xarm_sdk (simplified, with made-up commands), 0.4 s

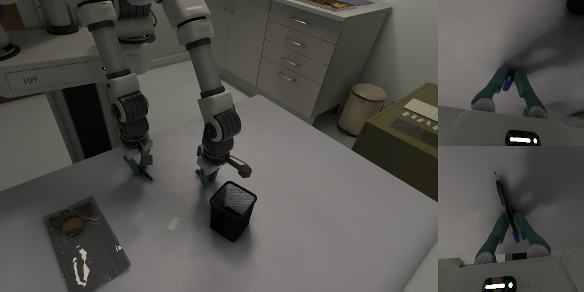R 353 69 17, -3 -1 -100, 26 -97 0, 8. L 481 216 18, -16 -5 -99, 26 -97 0, 10. Camera 903 -46 551, -63 43 -65, 51 86 7
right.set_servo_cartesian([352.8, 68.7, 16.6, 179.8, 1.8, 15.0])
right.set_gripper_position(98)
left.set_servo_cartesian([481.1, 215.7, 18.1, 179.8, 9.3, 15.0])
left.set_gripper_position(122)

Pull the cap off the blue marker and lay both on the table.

right.set_servo_cartesian([352.8, 68.7, 16.6, 179.9, 1.8, 15.0])
right.set_gripper_position(229)
left.set_servo_cartesian([481.0, 215.5, 18.2, 179.8, 9.3, 15.0])
left.set_gripper_position(302)
